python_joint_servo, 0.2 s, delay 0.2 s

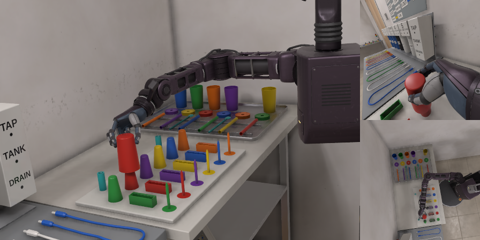R joints 88 35 -93 91 89 -26 64, 581 40 146, -13 77 -62, 99 17 0, 43, tips 13 9 105, 20 65 105, 6 66 105, -8 36 47, -18 35 43. Torso joints 568. Base. Camera 226 1197 555, 16 -94 -29, -99 -14 -9
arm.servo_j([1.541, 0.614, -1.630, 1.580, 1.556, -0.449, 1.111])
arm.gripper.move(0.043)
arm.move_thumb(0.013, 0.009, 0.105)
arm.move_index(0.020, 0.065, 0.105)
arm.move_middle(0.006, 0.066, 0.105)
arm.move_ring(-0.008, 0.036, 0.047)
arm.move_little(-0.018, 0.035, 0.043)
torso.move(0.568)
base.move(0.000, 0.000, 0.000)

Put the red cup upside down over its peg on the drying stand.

arm.servo_j([1.467, 0.601, -1.673, 1.551, 1.515, -0.363, 1.091])
arm.gripper.move(0.028)
arm.move_thumb(0.014, 0.025, 0.103)
arm.move_index(0.018, 0.057, 0.104)
arm.move_middle(0.006, 0.059, 0.104)
arm.move_ring(-0.008, 0.035, 0.048)
arm.move_little(-0.018, 0.035, 0.042)
